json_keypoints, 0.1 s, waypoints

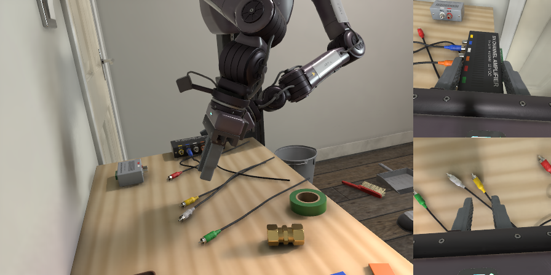R 602 -307 64, -3 -41 -91, -100 9 0, 27. L 330 -241 36, 1 -93 -36, -100 0 -1, 60. Camera 1155 -406 317, -93 18 -32, 23 97 -11
{"right": {"points": [605.8, -256.9, 172.8, 625.2, -308.7, 63.8, 577.9, -304.6, 63.7]}, "left": {"points": [328.7, -128.9, 79.4, 290.0, -240.9, 35.3, 369.5, -240.6, 36.5]}}

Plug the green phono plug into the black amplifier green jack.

{"right": {"points": [624.4, -264.2, 170.2, 655.3, -310.0, 61.0, 608.3, -317.2, 61.1]}, "left": {"points": [329.5, -127.3, 64.8, 296.9, -237.9, 16.9, 366.2, -236.7, 17.0]}}
